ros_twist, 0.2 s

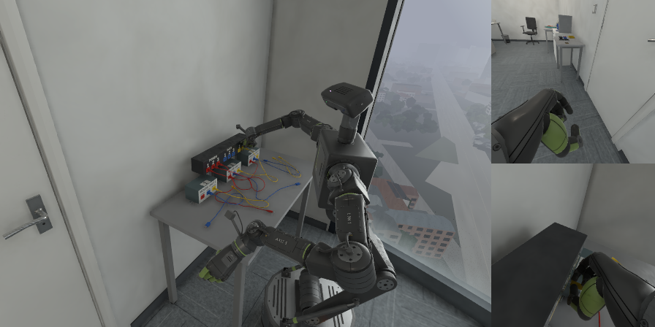R 500 -612 886, 38 -12 -92, -30 -95 0, 0, tips 15 37 106, 19 56 109, 7 45 63, -10 43 56, -22 42 51. L 475 427 912, 61 -22 -77, -34 -94 0, 12, tips 17 -28 106, 18 -66 108, 7 -44 74, -10 -41 66, -21 -39 60. Base. Camera 288 983 1609, 11 -88 -46, -99 -15 5

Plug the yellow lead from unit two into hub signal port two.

right_twist: {linear: {x: 0.000, y: 0.000, z: 0.000}, angular: {x: 0.00, y: 0.00, z: 0.00}}
right_gripper: {position: 0.000}
right_thumb: {thumb_x: 0.000, thumb_y: 0.000, thumb_z: 0.000}
right_index: {index_x: 0.000, index_y: 0.000, index_z: 0.000}
right_middle: {middle_x: 0.000, middle_y: 0.000, middle_z: 0.000}
right_ring: {ring_x: 0.000, ring_y: 0.000, ring_z: 0.000}
right_little: {little_x: 0.000, little_y: 0.000, little_z: 0.000}
left_twist: {linear: {x: 0.000, y: 0.000, z: 0.000}, angular: {x: 0.00, y: 0.00, z: 0.00}}
left_gripper: {position: 0.012}
left_thumb: {thumb_x: 0.000, thumb_y: 0.000, thumb_z: 0.000}
left_index: {index_x: 0.000, index_y: 0.000, index_z: 0.000}
left_middle: {middle_x: 0.000, middle_y: 0.000, middle_z: 0.000}
left_ring: {ring_x: 0.000, ring_y: 0.000, ring_z: 0.000}
left_little: {little_x: 0.000, little_y: 0.000, little_z: 0.000}
cmd_vel: {linear: {x: 0.000, y: 0.000}, angular: {z: 0.00}}
